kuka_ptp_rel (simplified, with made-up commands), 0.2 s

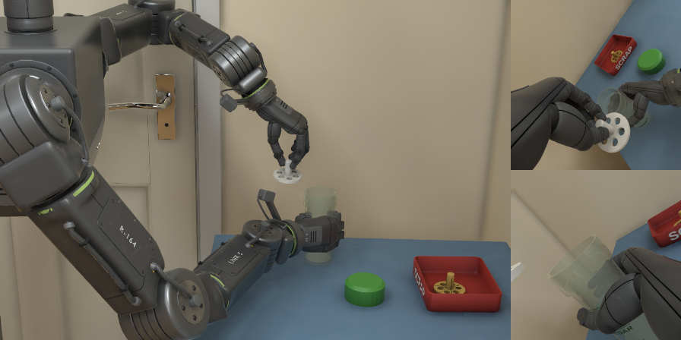R joints 29 -3 -67 74 -49 -22 160, 494 242 897, 17 97 -16, 98 -17 1, 24, tips 13 17 103, 18 56 104, 4 52 104, -10 59 101, -21 68 92. L joints 103 74 -109 138 53 -65 54, 429 239 1007, 3 13 -99, -96 27 1, 4, tips 13 -31 104, 18 -50 106, 3 -45 105, -11 -42 102, -24 -44 92. Torso joints 748. Base. Camera 287 -1091 1466, 6 94 -34, 100 -6 1

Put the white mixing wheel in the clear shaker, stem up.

R: PTP_REL {A1 -0.01, A2 -0.01, A3 -0.03, A4 0.03, A5 0.02, A6 -0.06, A7 -0.04}
R: GRIP(9.3)
R: SET_little({little_x -3.7, little_y -1.8, little_z 0.0})
L: PTP_REL {A1 -1.69, A2 -7.73, A3 0.93, A4 -5.99, A5 -1.48, A6 -2.44, A7 3.64}
L: GRIP(0.0)
